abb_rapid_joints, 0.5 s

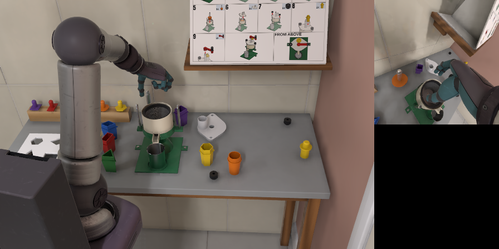R joints 12 16 25 104 128 -45 -83, 564 13 239, 13 11 -98, 65 -76 0, 65, tips 15 4 126, 24 84 125, 6 85 125, -10 40 66, -21 39 59. Torso joints 639. Base. Camera -479 -457 952, 75 26 -61, 29 -96 -5
MoveAbsJ [12.2,16.3,25.5,104.4,127.9,-44.8,-83.2], vmax, fine, tool0;
g_MoveTo 65.4;
Set_thumb [14.7,4.1,125.9];
Set_index [23.8,83.8,125.4];
Set_middle [5.9,85.3,125.2];
Set_ring [-10.2,39.7,66.4];
Set_little [-21.2,39.2,59.2];
Set_torso [639.2];
Set_base [0.0,0.0,0.0];

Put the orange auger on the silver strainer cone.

MoveAbsJ [0.2,20.3,18.7,102.4,112.8,-49.1,-34.0], vmax, fine, tool0;
g_MoveTo 44.5;
Set_thumb [14.7,15.2,124.6];
Set_index [23.8,74.1,125.3];
Set_middle [6.4,75.9,125.3];
Set_ring [-10.3,39.8,66.1];
Set_little [-20.9,39.2,59.2];
